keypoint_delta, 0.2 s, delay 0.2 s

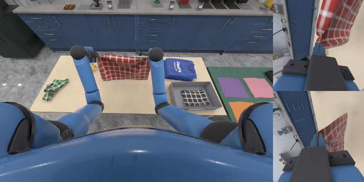R 105 496 553, 1 71 71, -2 71 -71, 6. L -304 490 562, 1 70 71, -1 71 -70, 3. Base. Head 0 62. Camera 867, 0 88 47, 100 0 0

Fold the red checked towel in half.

R499499501502504496503496505 L499502500500504497500497504 B500500500
